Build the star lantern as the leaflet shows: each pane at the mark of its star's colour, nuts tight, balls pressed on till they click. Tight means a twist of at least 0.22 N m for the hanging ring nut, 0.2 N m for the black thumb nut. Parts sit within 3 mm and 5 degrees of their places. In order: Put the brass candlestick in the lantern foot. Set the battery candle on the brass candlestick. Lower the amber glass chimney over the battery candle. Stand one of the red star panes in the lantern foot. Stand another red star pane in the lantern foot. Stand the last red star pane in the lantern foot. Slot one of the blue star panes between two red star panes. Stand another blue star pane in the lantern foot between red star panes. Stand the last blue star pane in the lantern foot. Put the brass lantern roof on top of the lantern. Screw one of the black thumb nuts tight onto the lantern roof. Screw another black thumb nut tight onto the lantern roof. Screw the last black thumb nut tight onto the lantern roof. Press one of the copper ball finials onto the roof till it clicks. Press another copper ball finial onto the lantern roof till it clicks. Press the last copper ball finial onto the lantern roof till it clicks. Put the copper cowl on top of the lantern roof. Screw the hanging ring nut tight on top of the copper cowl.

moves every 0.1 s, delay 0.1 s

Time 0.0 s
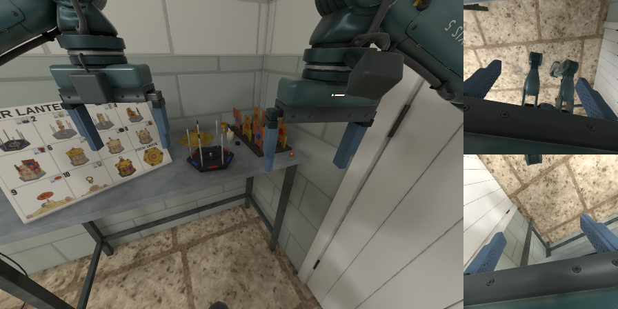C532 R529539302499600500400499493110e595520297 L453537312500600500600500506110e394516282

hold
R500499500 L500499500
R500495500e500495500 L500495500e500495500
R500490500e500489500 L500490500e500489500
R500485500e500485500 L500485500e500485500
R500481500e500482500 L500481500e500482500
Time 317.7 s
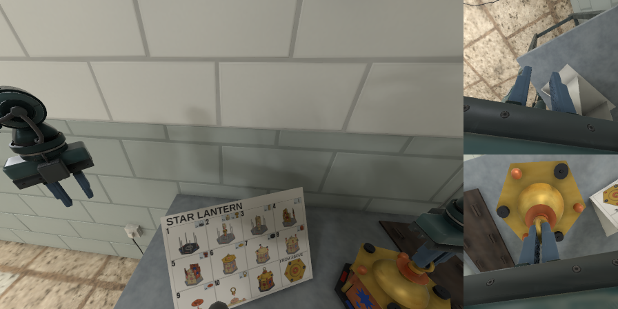C532 R603597292499600500402499522006e632540222 L409575315499600500574500567028e369532253

R500500500500555500500
R500500500500555500500
R500500500500555500500
R500500500500556500500e500502500
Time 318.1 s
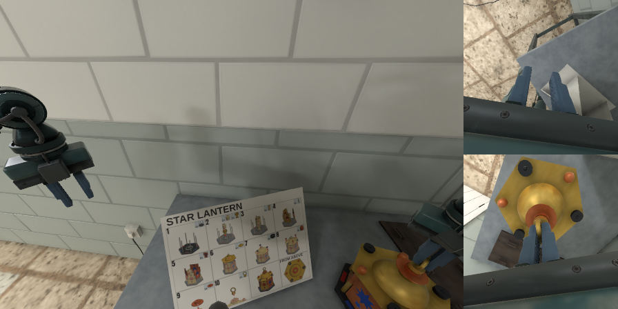C532 R603597292500600500450500586006e632540222 L409575315499600500574500567028e369532253

R500500500500556500500
R500500500500555500500
R500500500499555500500
R500500500499555500500
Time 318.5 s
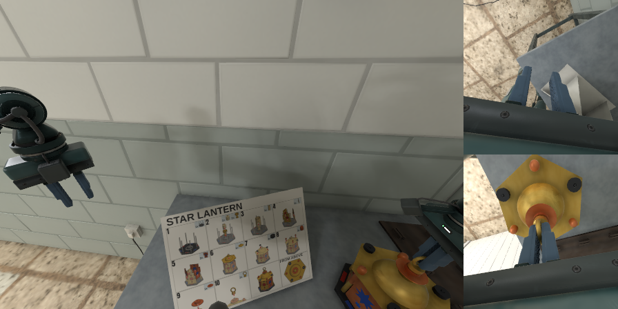C532 R603597292499600500530500595006e632540222 L409575315499600500574500567028e369532253

R500500501500555499500e500501502
R501500501500556499500
R501500501500556499500
R501500501500555499500e500501501
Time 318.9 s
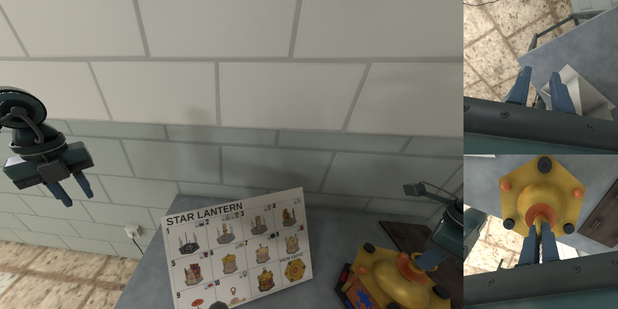C532 R603597292499600500591501542006e632539222 L409575315500600500574500567028e369532254

R501500501500555500500
R501500501500555500500
R501500501499556499500
R501500501499556499500e501501501
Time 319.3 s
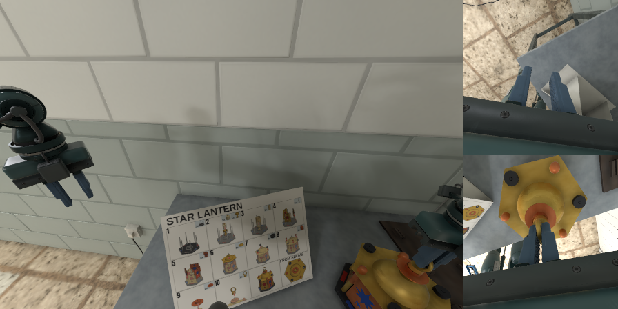C532 R603597292499600500593501462006e632539222 L409575315500600500574500567028e370532254

R501500501500556500500
R501500501500555500500
R501500500500555499500e500501500
R501500500499556499500
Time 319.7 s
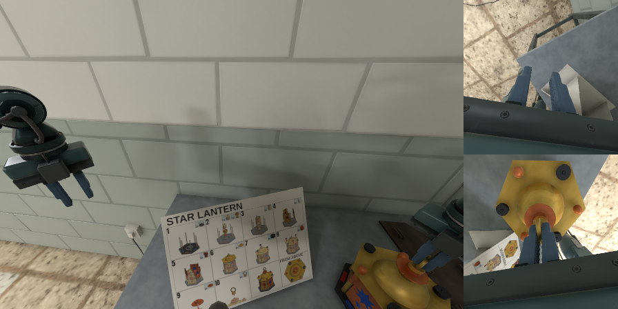C532 R603597292499600500535501406006e632539222 L409575315500600500574500567028e369532254

R501500500499556500500
R501500500500555500500
R501500500500555499500e500503501
R501500500499551499500
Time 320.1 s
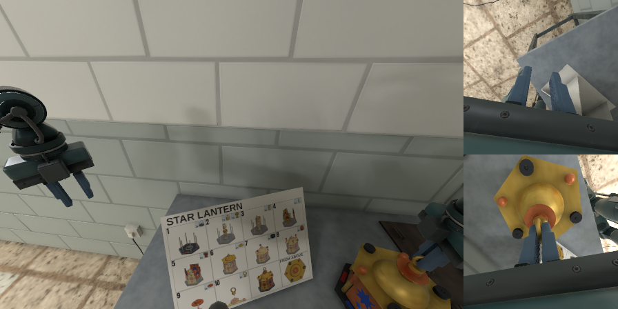C532 R603597292499600500454500411006e632538222 L409575315500600500574500567028e369532253

R501500500499533500500
R501500500500509500539
R501500500500480500500
R501500500500458500500
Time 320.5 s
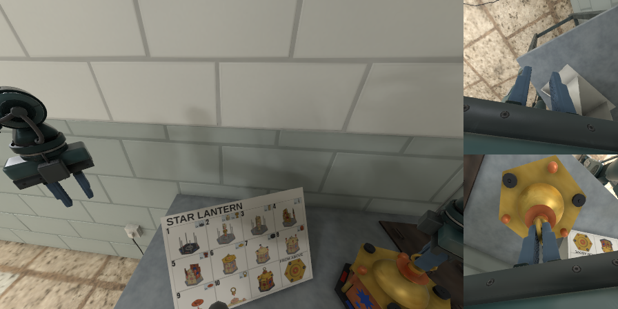C532 R603597292499600500427500431012e632539222 L409575315500600500574500567028e369532253

R500500500500449500500
R500500500500448500500
R500500499500448501500e500503499
R500500500500447501500
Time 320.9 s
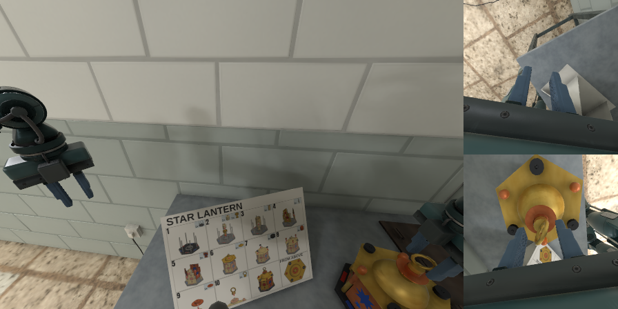C532 R603597292500600500493500400045e632539223 L409575315500600500574500567028e369532253

R500500500501447500500
R500500500501447500500
R500500500500448500500
R500500500500449500500e500503502
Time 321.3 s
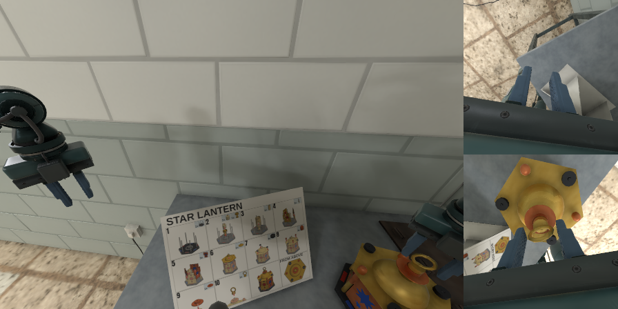C532 R603597292500600500566501425045e632539222 L409575315500600500574500567028e369532253

R500500500500448501500
R500500500500447501500
R500500500500448500500
R500500500501448500500
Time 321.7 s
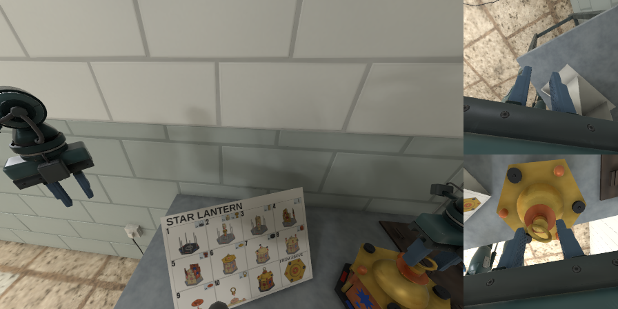C532 R603597292499600500600501494045e632539223 L409575315499600500574500567028e369532253

R500500500501448501500e500504498
R500500500500451500500
R500500500500469500500
R500500500500489500500
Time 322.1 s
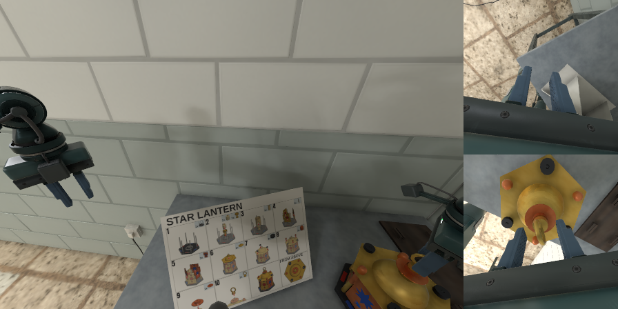C532 R603597292500600500579500562045e632540222 L409575315499600500574500567028e369532253

R500500500
hold
R500500500500501500460
R500500500500500500460
R500500500500500500460
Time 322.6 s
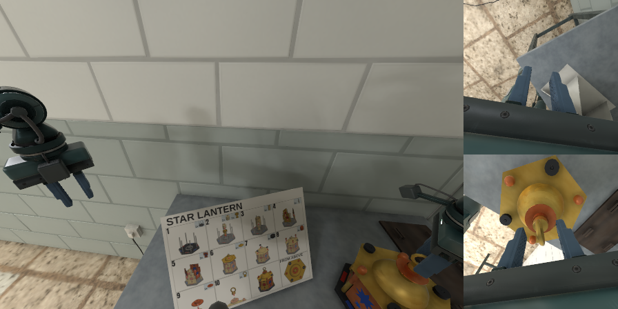C532 R603597292500600500576500564041e632540222 L409575315499600500574500567028e369532253

hold
hold
hold
hold
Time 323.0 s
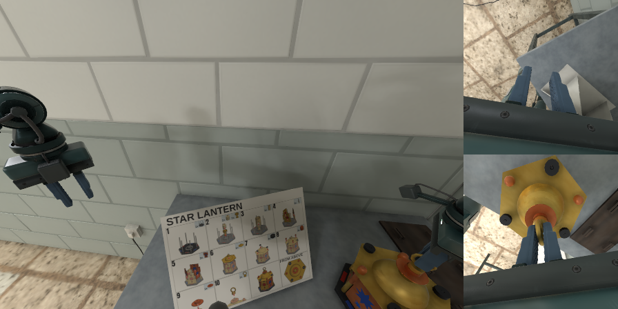C532 R603597292499600500576500565006e632540222 L409575315499600500574500567028e369532253

hold
R501500500500504500500
R501500500500521500500
R501500500500540500500
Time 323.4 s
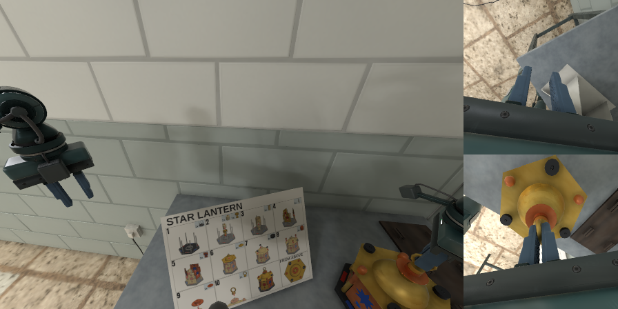C532 R603597292500600500578500563006e632540222 L409575315500600500574500567028e369532253

R501500500499550500500
R501500500499549499500
R501500500500538499500
R500500500500526500500e500503500
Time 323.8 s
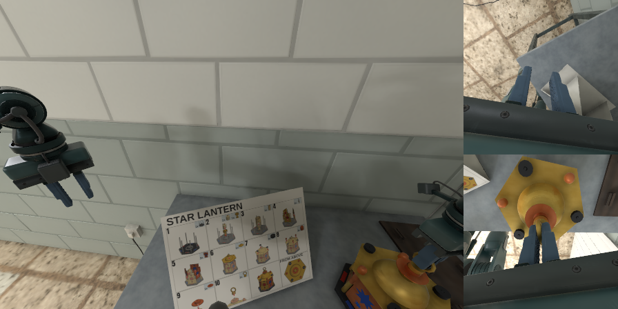C532 R603597292499600500600501503006e632539222 L409575315500600500574500567028e369532253

R500500500500520500500
R501500500500519500500
R501500500500519500500
R501500500500518500500
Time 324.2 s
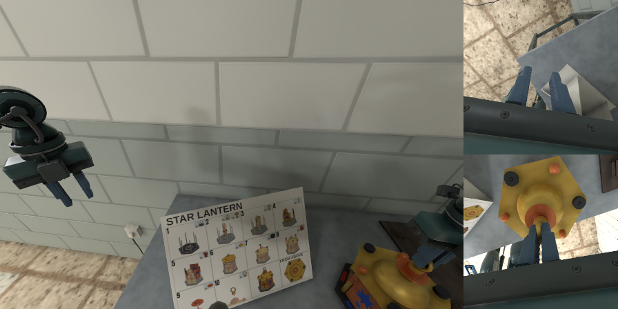C532 R603597292499600500595501469006e632539222 L409575315500600500574500567028e369532253

R500500500500514500500
R500500500500509500500
R500500500500500500500
hold
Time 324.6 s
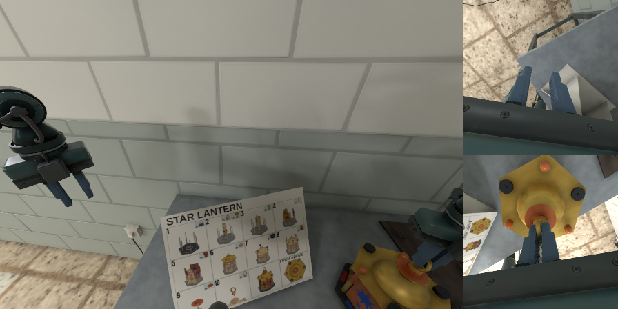C532 R603597292499600500587501452006e632539222 L409575315499600500574500567028e369532253

hold
hold
hold
R500500500500500500516
hold
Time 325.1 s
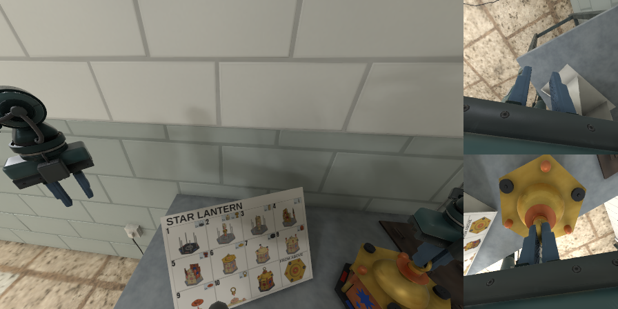C532 R603597292499600500588501453006e632539222 L409575315499600500574500567028e369532253

hold
hold
hold
R500494500
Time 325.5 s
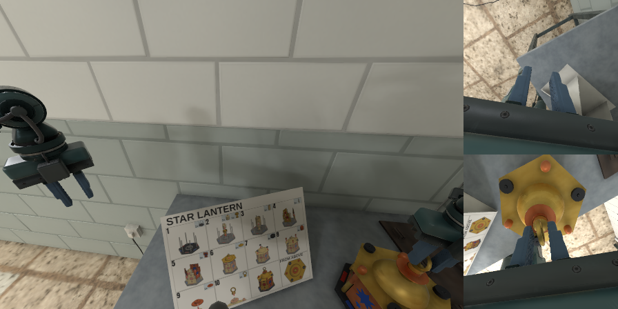C532 R603597292499600500588501453022e632539222 L409575315499600500574500567028e369532253

R500484500500500500503
R499473503
R497465509500500500511
R491469521
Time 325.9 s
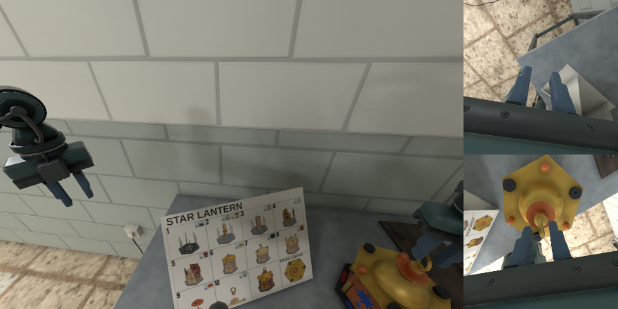C532 R603591293499600500588501453025e632539223 L409575315499600500574500567028e369532254

R484482535500500500514
R479493545
R477498547500500499514
R477500547
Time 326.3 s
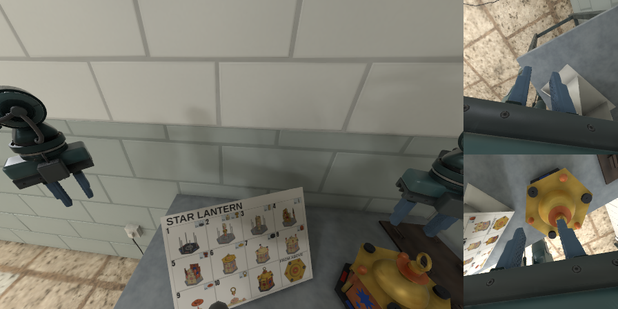C532 R597581306499600500589501454047e633543241 L409575315499600500574501567028e369532253

R477500547500500500514
R477500547e483505550
R478500547501500500512
R479501545
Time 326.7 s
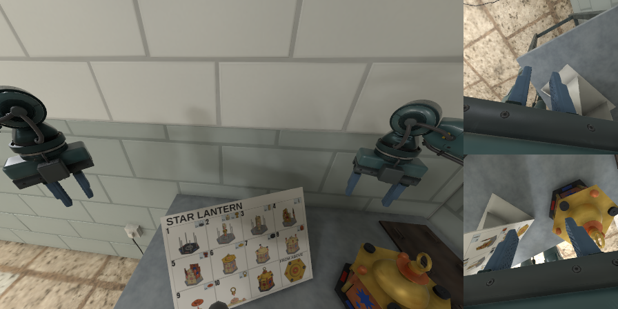C532 R587581326499600499589501454070e627547266 L409575315499600500574501567028e369532253

R480505541
R486510530
R493515516
R498513505
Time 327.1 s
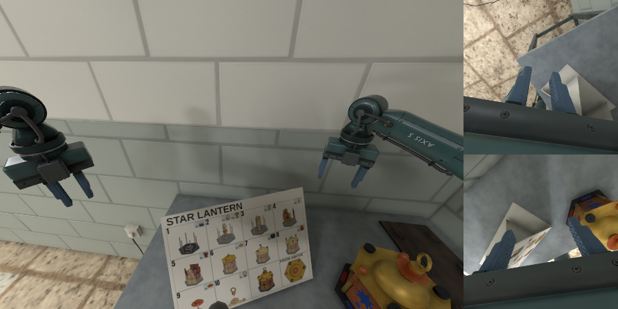C532 R578583343499600499589501454079e618549282 L409575315499600500574501567028e369532253

R500506501
hold
hold
R500500500
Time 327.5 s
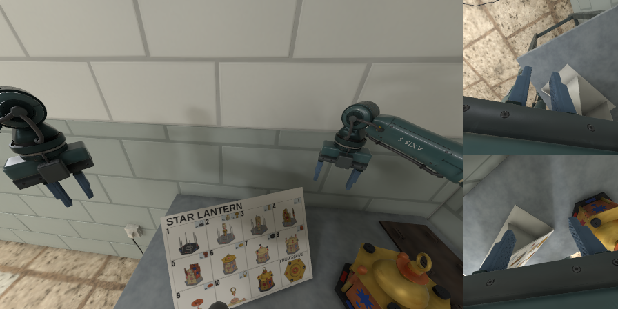C532 R578587345499600500588501453079e617550283 L409575315499600500574500567028e369532253

hold
hold
hold
hold
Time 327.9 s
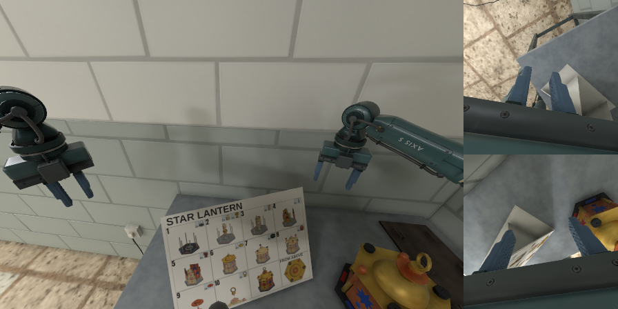C532 R578587345499600500588501453079e617550282 L409575315499600500574500567028e369532253

hold
hold
hold
hold
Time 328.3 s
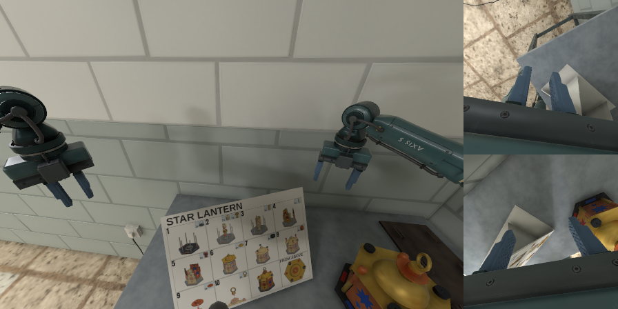C532 R578587345499600500589501453079e617550282 L409575315499600500574500567028e369532253

done
